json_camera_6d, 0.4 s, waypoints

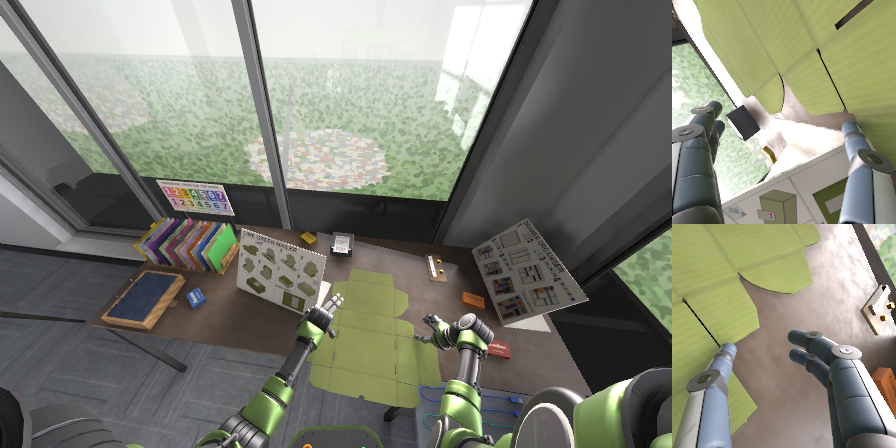R 366 408 912, -11 9 99, 60 -79 14, 61, tips 0 -65 150, 12 13 147, -12 13 147. L -33 358 943, 31 1 95, -66 72 21, 126, tips 0 75 145, 12 -74 147, -12 -74 147. Base. Camera 973, 0 -73 -69
{"right": {"position": [0.366, 0.408, 0.912], "rotation": [-0.790, -0.612, -0.032, 0.603, -0.785, 0.141], "gripper": 0.061, "thumb": [0.000, -0.065, 0.150], "index": [0.012, 0.013, 0.147], "middle": [-0.012, 0.013, 0.147]}, "left": {"position": [-0.033, 0.358, 0.943], "rotation": [0.684, 0.694, -0.225, -0.662, 0.720, 0.208], "gripper": 0.126, "thumb": [0.000, 0.075, 0.145], "index": [0.012, -0.074, 0.147], "middle": [-0.012, -0.074, 0.147]}, "base": [0.000, 0.000, 0.000]}

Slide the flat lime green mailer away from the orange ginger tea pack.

{"right": {"position": [0.360, 0.413, 0.907], "rotation": [-0.787, -0.617, -0.027, 0.608, -0.782, 0.138], "gripper": 0.072, "thumb": [0.000, -0.079, 0.141], "index": [0.012, 0.012, 0.147], "middle": [-0.012, 0.012, 0.147]}, "left": {"position": [-0.038, 0.358, 0.944], "rotation": [0.681, 0.699, -0.220, -0.664, 0.715, 0.218], "gripper": 0.126, "thumb": [0.000, 0.078, 0.144], "index": [0.012, -0.074, 0.147], "middle": [-0.012, -0.074, 0.147]}, "base": [0.000, 0.000, 0.000]}
